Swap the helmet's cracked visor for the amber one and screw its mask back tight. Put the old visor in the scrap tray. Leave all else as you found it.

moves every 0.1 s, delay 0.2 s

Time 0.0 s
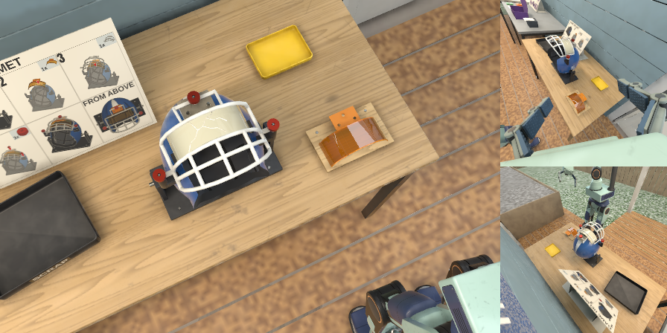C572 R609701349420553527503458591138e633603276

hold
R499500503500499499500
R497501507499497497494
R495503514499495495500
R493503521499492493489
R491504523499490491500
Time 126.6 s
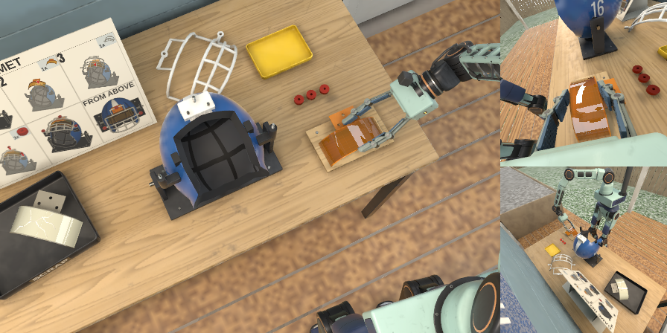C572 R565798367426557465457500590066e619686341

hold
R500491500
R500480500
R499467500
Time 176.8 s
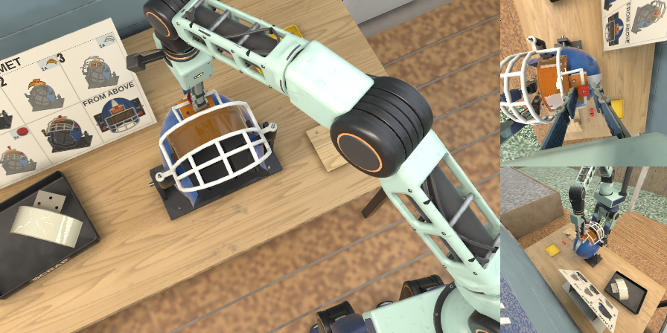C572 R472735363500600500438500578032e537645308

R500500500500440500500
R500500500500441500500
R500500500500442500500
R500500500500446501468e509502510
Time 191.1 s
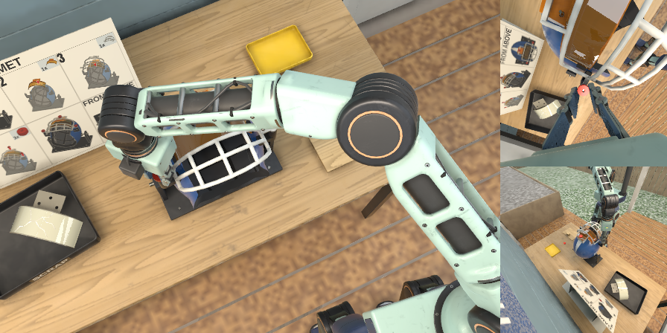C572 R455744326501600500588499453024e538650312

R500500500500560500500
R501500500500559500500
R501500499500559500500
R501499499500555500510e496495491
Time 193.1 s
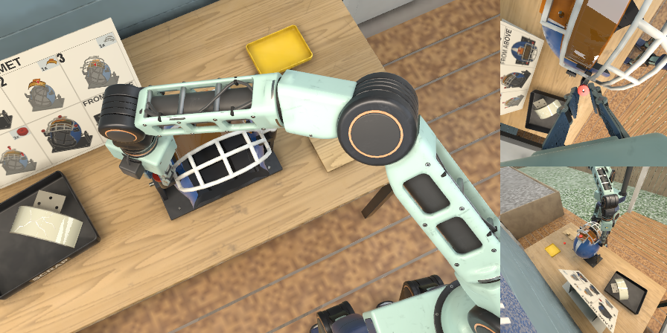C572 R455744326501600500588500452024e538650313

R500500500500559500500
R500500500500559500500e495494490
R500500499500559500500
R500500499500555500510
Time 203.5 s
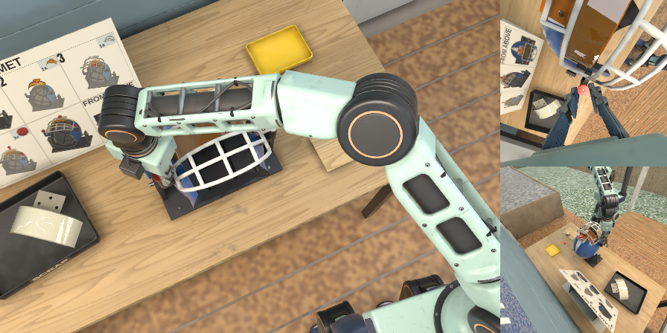C572 R455744326501600500588500452025e538650313

R500500500500559500500e496493491
R501500500500560500500
R501500500500559500500
R501500499500555499510
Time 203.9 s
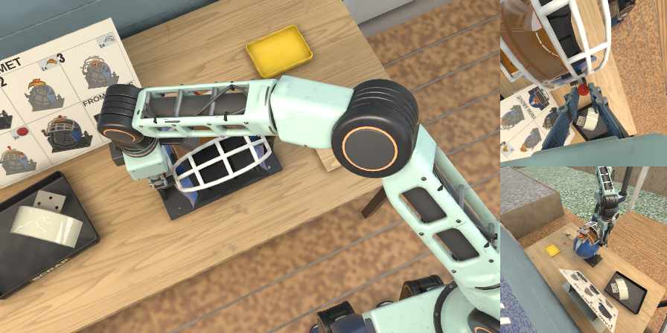C572 R455744326500600500518500402024e536647308

R501500499500533499507
R500500499500506500500
R500500500500476500500
R500500500500453500500
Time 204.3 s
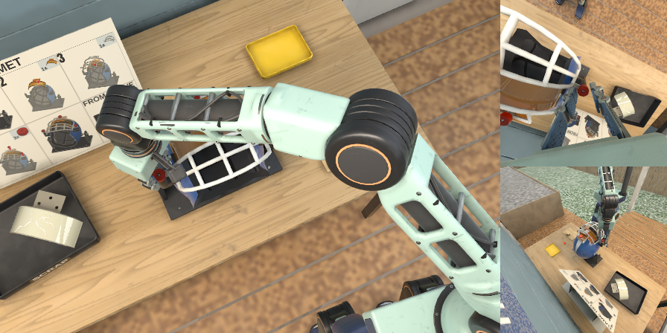C572 R455744326501600500457501410032e534644304

R500500500500443500500
R500500500500441500500
R500500500500441500500e506510514
R500500500500440500500
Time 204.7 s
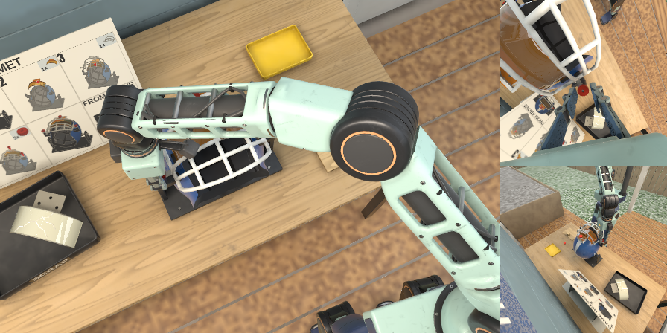C572 R455744326500600500524500403032e535646307

R500500501500441500500
R500500500500445500500
R500500499500465500500
R500500500500488500500
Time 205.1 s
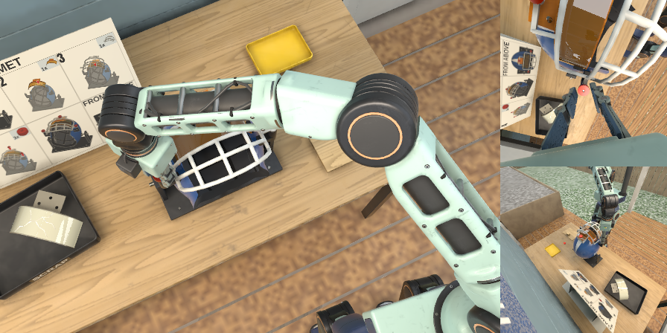C572 R455744326501600500590500457032e538650312

hold
hold
R500500500500501500468
R500500500500506500500
R500500500500526500500
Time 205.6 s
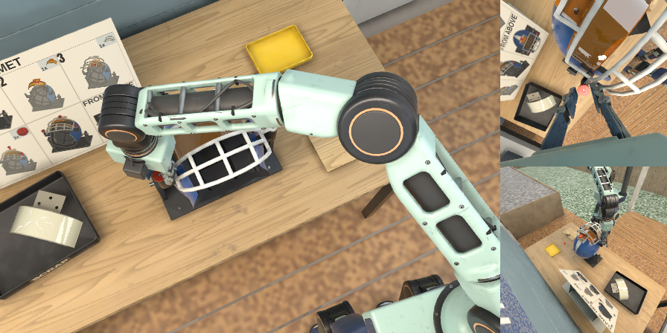C572 R455744326501600500597500477032e538651313

R499500500500547500500
R500500500500558500500e497492491
R500500500500559500500
R500500500500560500500
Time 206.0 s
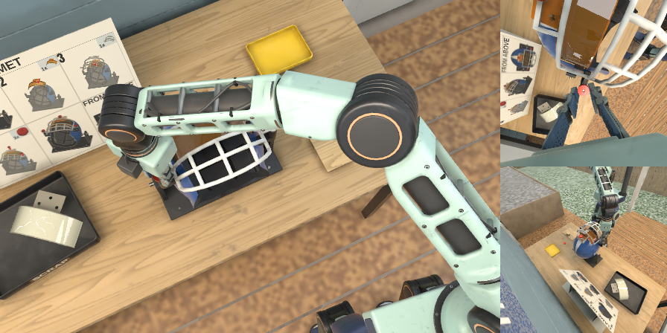C572 R455744326501600500582500443025e537649311

R500501499500559500500
R500501499500558500500
R500501499500554500510
R500501499500533500507
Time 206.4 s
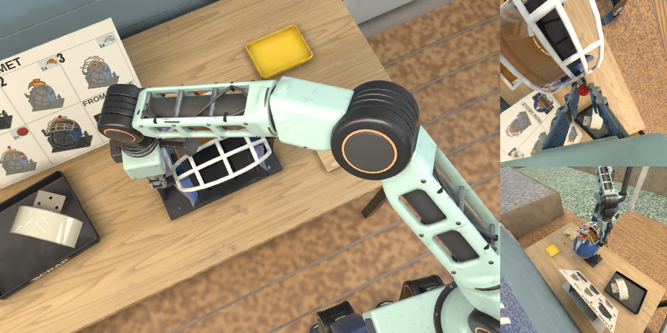C572 R455744326500600500506500400024e535646307

R500500500500507500500
R500499501500476500500e503504508
R500499501500453500500
R500500500500443500500
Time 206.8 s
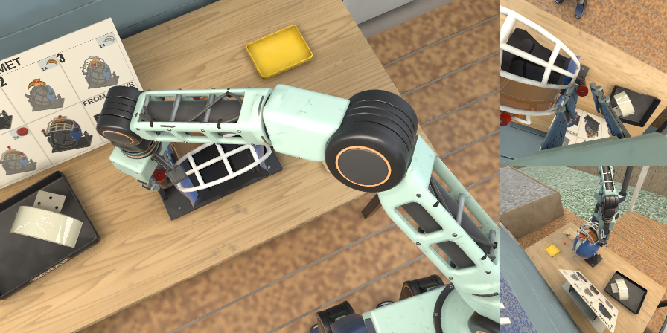C572 R455744326500600500459500409032e534644303

R500500499500441500500
R500500500500441500500
R500500500500441500500
R500500501501440500500e505510513
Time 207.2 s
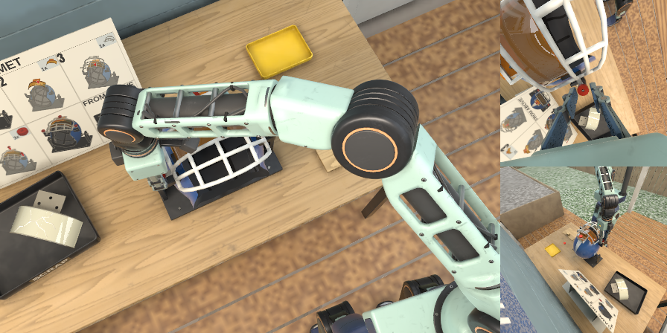C572 R455744326500600500536500407032e536647308

R500500500501445500468
R500500500500466500500
R500500500500493500500
R499500500500525500500
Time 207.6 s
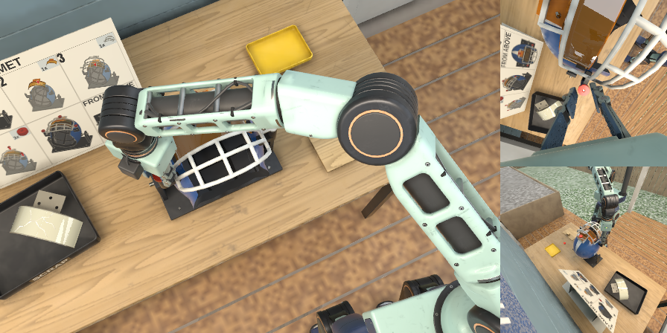C572 R455744326500600501594500466031e538651313

R499500500500548500500
R500501500500558500500
R500501500500558500500
R500501500500559500500
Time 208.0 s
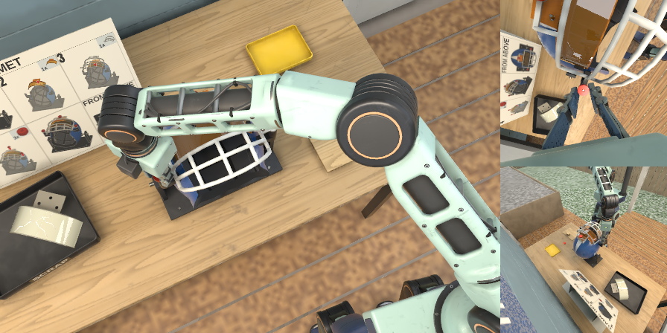C572 R455744326501600500582500442025e537649312

R500501500500560500500e496493490
R500501499500559500500
R500501499500555500510
R500501499500534500507
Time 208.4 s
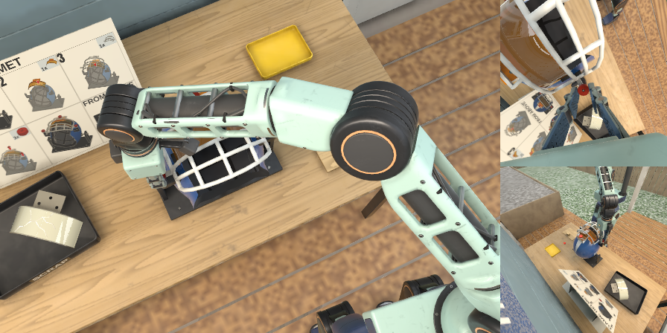C572 R455744326500600500507500400024e535646307

R500500499500507500500
R501499500500476500500
R501500500500452500500
R500500501500442500500
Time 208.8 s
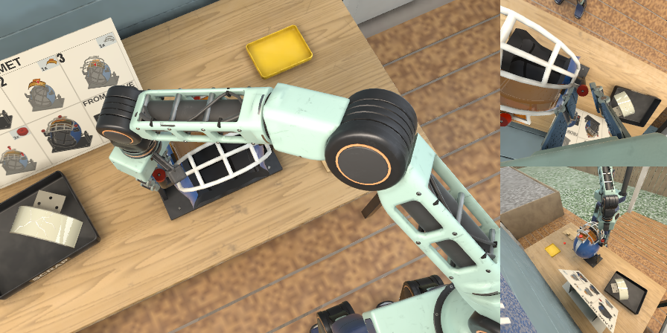C572 R455744326500600500458501409032e534644304

R499500501500441500500e505509514
R500500500500441500500
R500500500500440500500
R500500500500441500500
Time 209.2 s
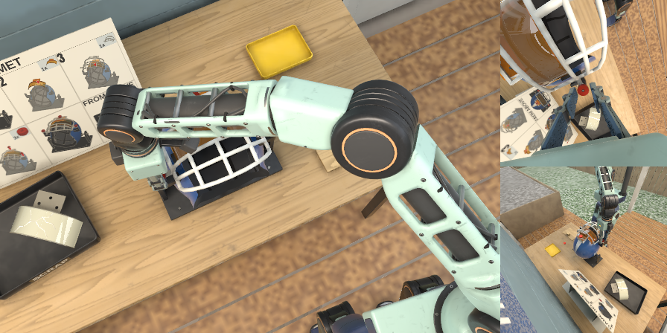C572 R455744326500600500535500406032e536647309

R500500500500445500468
R500500500500467500500
R500500500500493500500
R499500500500524500500e500498497
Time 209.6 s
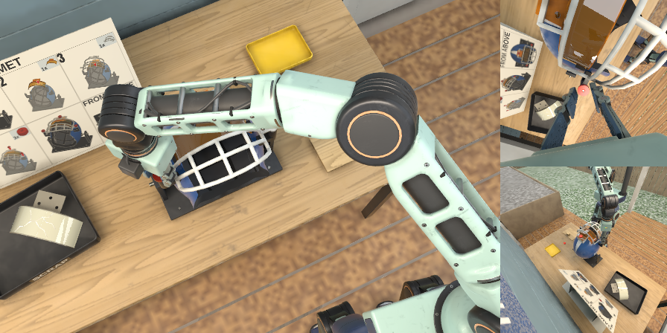C572 R455744326501600500594499466031e538650313

R499500500500548500500
R500500500500558500500
R500500500500559500500
R500500500500559500500
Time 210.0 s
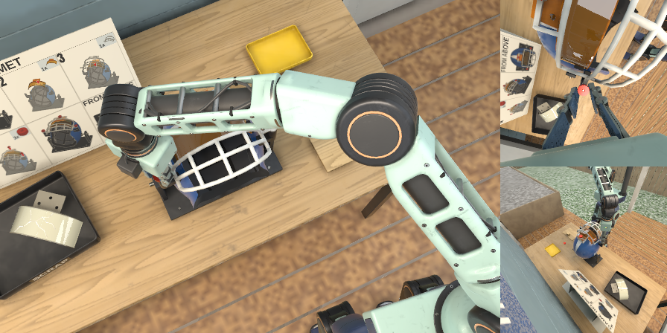C572 R455744326501600500582499443025e537650312

R500501500500559500500e496494490
R500501499500558499500
R500501499500555499510
R500500499500533500507
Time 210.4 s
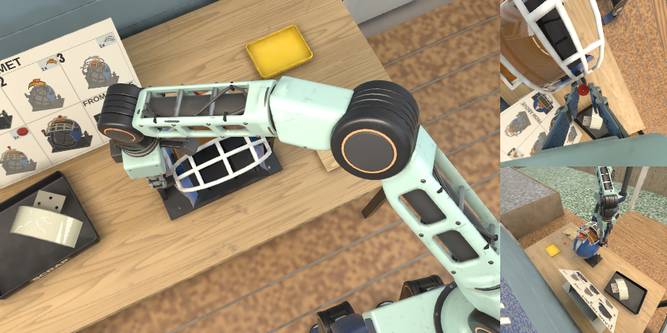C572 R455744327500600500507500400024e536646307

R500500499500507500500
R501500500500476500500
R500500500500452500500
R500500501500443500500
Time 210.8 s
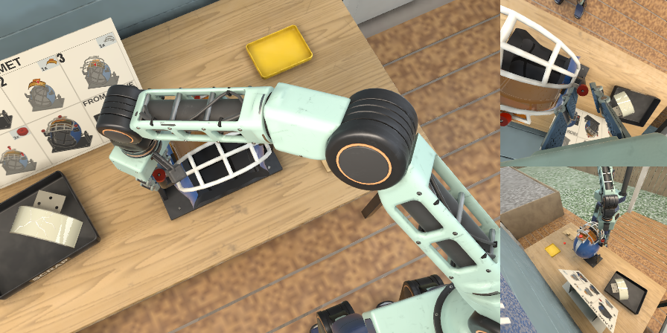C572 R455744326500600500458500409032e534644304

R500500501500441500500
R500500500501441500500e506508514
R500500499500441500500
R500500500500441500500
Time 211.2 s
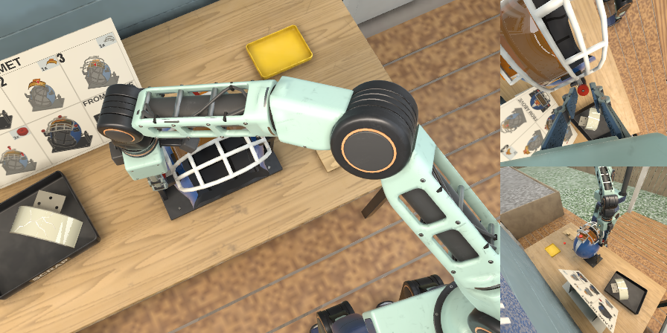C572 R455744326501600500535500407032e536647308

R500500501500446500468
R500500500500466500500
R500500500500493500500
R499500500500524500500
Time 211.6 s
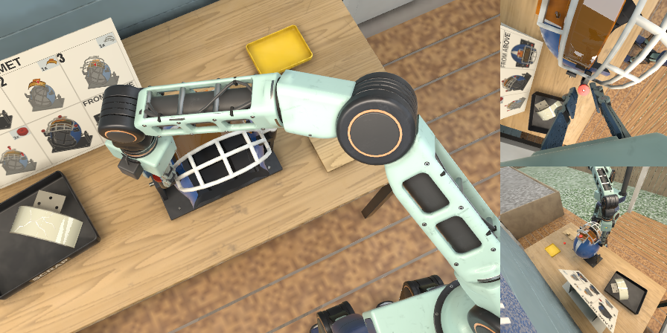C572 R455744326501600500594499466031e538651313

R499500500500548500500
R500501500500558500500
R500501500500559500500e497493491
R500501500500559500500
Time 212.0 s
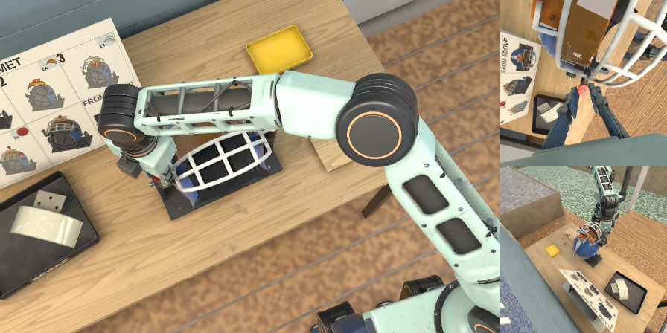C572 R455744326501600500582499442025e537649312

R500501499500559500500
R500501499500559500500
R500501499500555500510
R500501499500534500507
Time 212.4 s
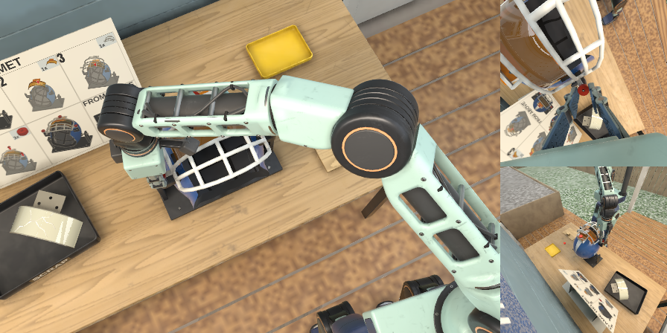C572 R455744327500600500508500400024e536646307

R500500499500507499500
R501499500500476500500
R500500500500453500500
R500500501500443500500e506508514
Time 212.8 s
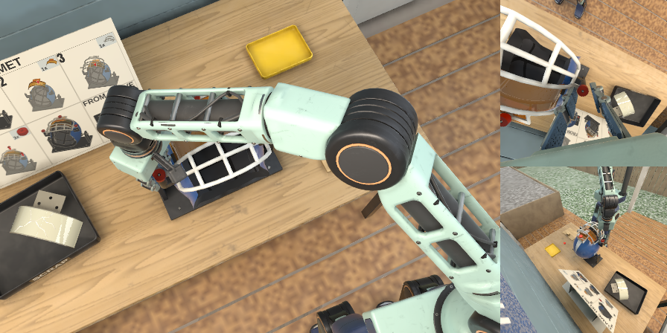C572 R455744326501600500459500409032e534644304

R499500501500441500500
R500500501500441500500
R500500500500446500500
R500500500500466500500
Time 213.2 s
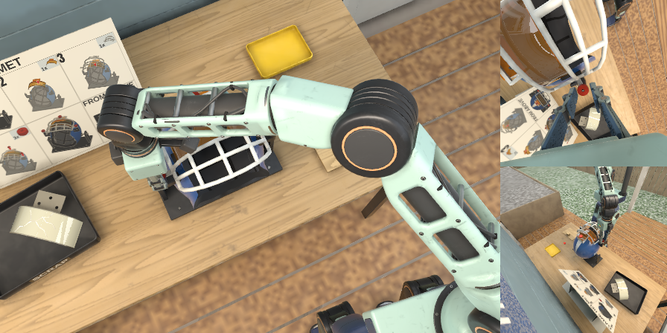C572 R455744326501600500535500406032e536647309

hold
hold
hold
R500499500500501500468
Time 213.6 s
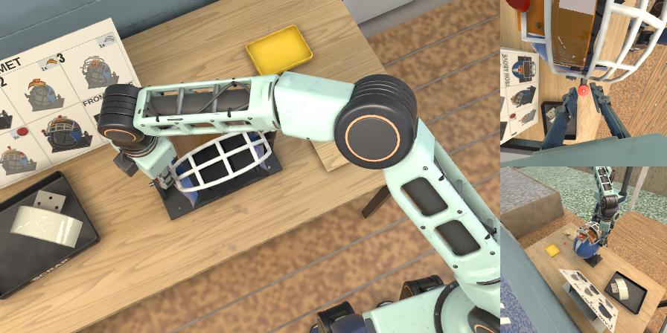C572 R455744326501600500577499437032e537649311

R500500500500505500500
R500500500500524500500
R500500499500544500500
R500500500500553500500e498494492
R500500499500554500500
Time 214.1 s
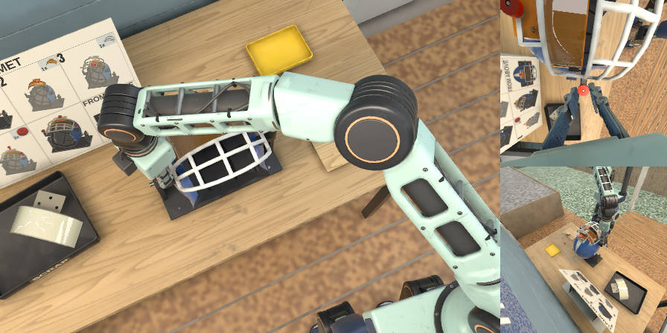C572 R455744326501600500567499426025e537648310

R500500499500555500500
R500500499500552500500
R500500499500536500500
R500500499500517500500
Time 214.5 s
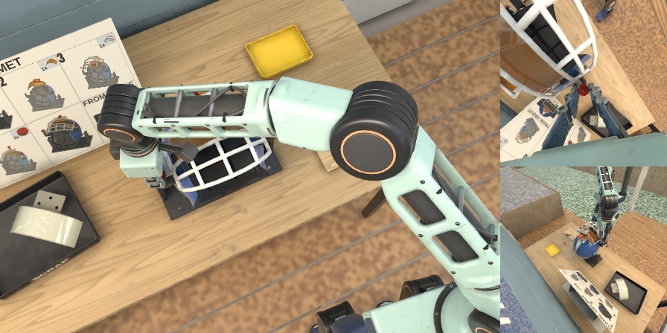C572 R455744327500600500494500400025e535646306

R500500499500509500500
R500500499500507500500
R500500499500505500500
hold
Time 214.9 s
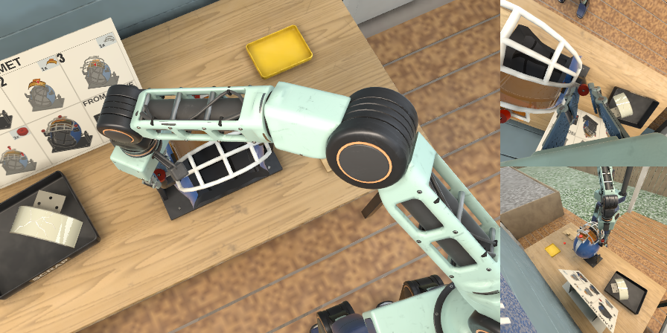C572 R455744327500600501460501409024e534644304

hold
R500500499499501500510
R500500499499501500508
hold
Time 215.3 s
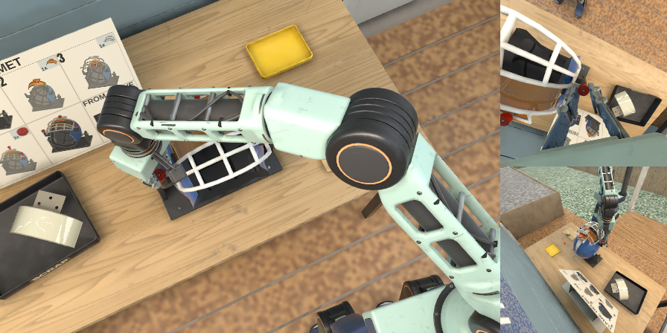C572 R455744327500600501457501410024e534644304

hold
hold
R500500500
hold
hold
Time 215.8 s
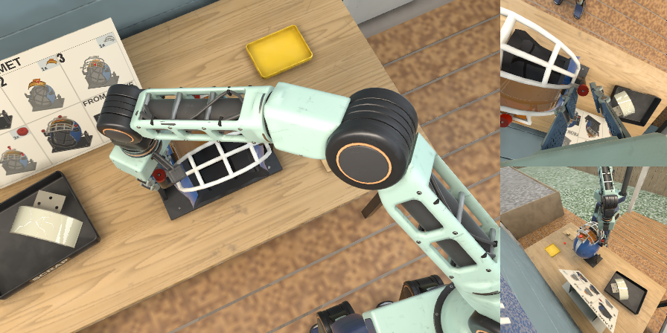C572 R455744326500600500456500410032e534644304

R500491500
R501480501
R504468504
R509462509500499500500
R519462519500497500500
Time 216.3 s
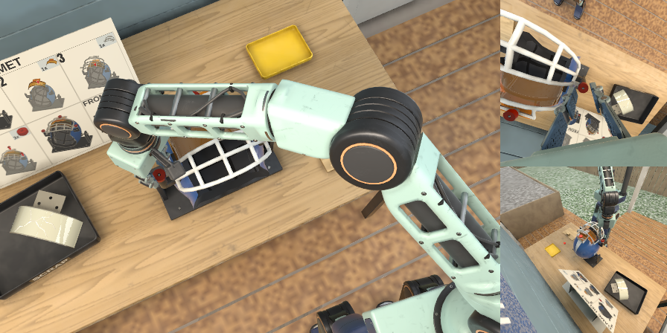C572 R456739326500600500456500410032e535643303

R529465527500496499500
R535472531500495499500
R537478533500494500503e530486511
R540486535500492500500
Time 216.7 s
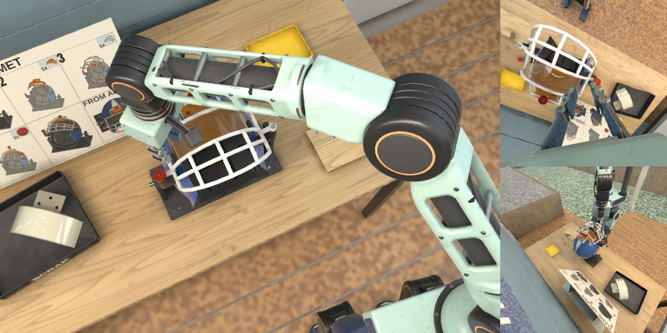C572 R465723335500600500460500408032e543635304

R541493536500491499500
R541502536500490499500
R541509535500489499500
R540516534500488499500
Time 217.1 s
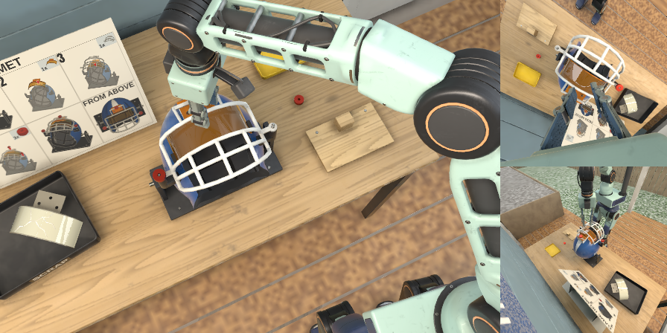C572 R483718350500600500471500404035e556629308

R538522534500487500500
R536529532500487500500
R533533530501487500503
R530536528501487499500
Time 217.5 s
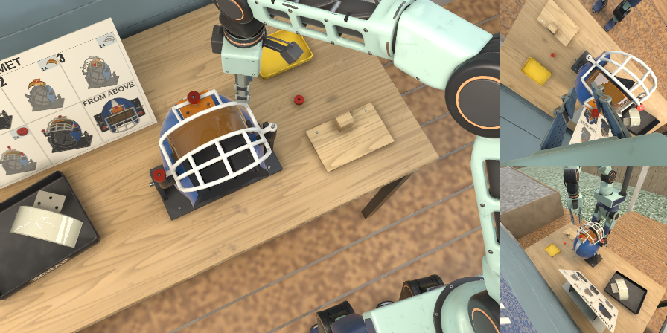C572 R500726365500600500490500401035e566630314

R528539525500487499500
R526542525500488500500e513521522
R523543523501489500500e512523522
R521545521501489500500
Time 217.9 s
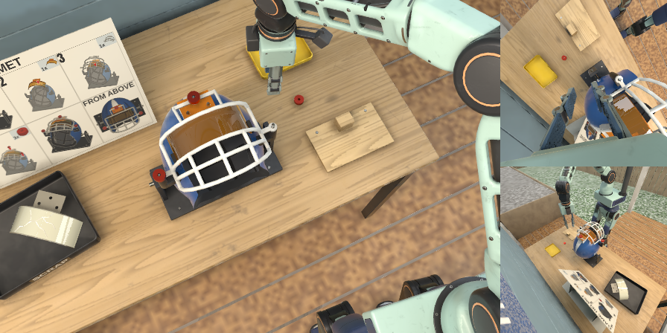C572 R513742376501600499510499400038e572636322

R520548520501489500500
R518548519501490500500
R517549518501491500500
R515549517501492501500
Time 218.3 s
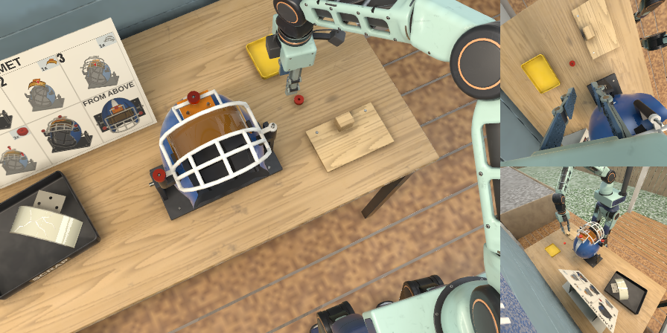C572 R522762385501600500526500404038e576647331

R514550516501493500500
R512548515500494500500
R510544513501494500500
R508532509501496500500
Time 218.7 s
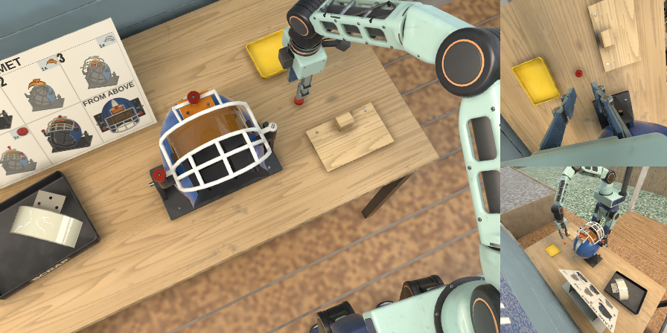C572 R529784392501600500538499407038e578662339

R504520505501498500500
R502509503
R500503501
hold
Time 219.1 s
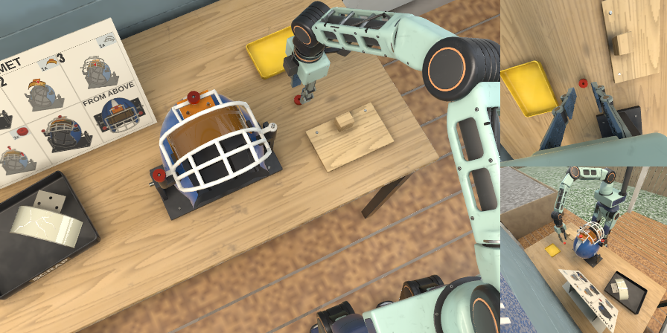C572 R532797396501600500543499410038e577674342

hold
hold
R500507500500500501497
R500516500
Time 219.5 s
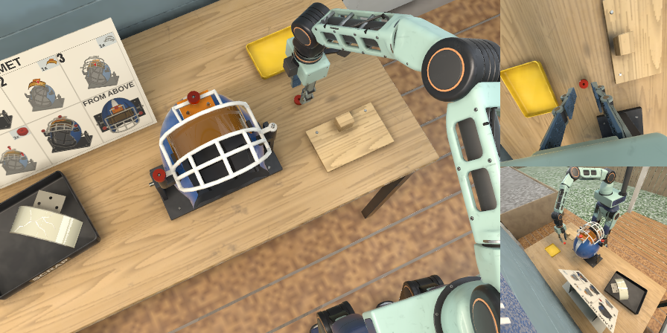C572 R532797396501600500542500409038e577675342

R501522500500500500496
R501523500
R500519500
R500513500
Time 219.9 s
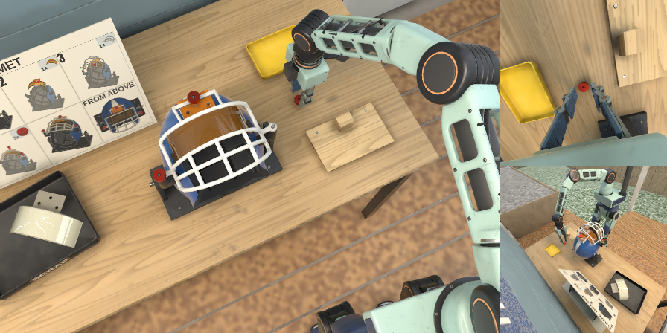C572 R532804396500600500543500410034e577679343

R500506500
hold
R500500500
R500500500500500500466
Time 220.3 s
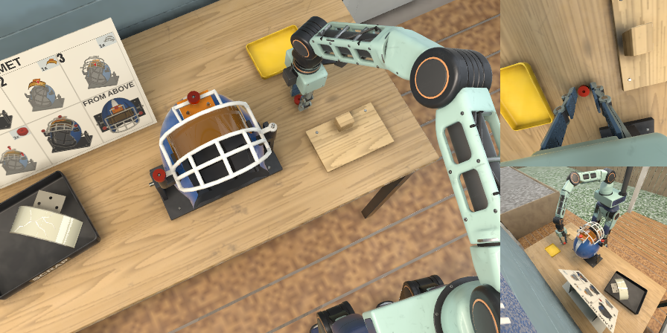C572 R532808396500600500543500410034e575683343

hold
hold
hold
hold
hold
